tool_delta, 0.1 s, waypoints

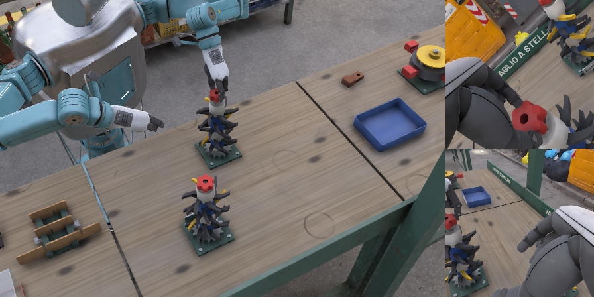R -198 939 859, 21 78 59, 94 0 -35, 39, tips 15 10 124, 15 83 125, 6 44 74. L -18 1003 1027, 2 100 -6, -48 6 87, 19, tips 15 -22 124, 15 -68 125, 7 -44 63. Base. Camera 1274, 0 77 63, 100 0 0

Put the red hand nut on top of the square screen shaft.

R500500500499499500501t500500500i500499500m500500500 L500500500500500500484t502481495i502518495m500500500 B500499500
